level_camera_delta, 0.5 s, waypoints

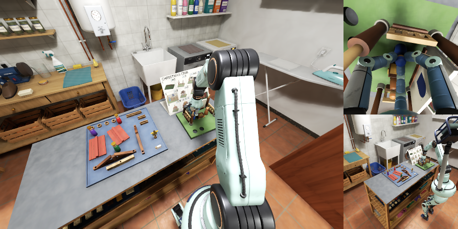R 164 605 581, 2 100 1, -7 -1 100, 15, tips 0 -16 146, 14 8 146, -13 8 146. Base. Camera 684, 0 73 69, 100 0 0

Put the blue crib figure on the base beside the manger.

R500501500500500500520t500490500i509505500m491505500 B500500500
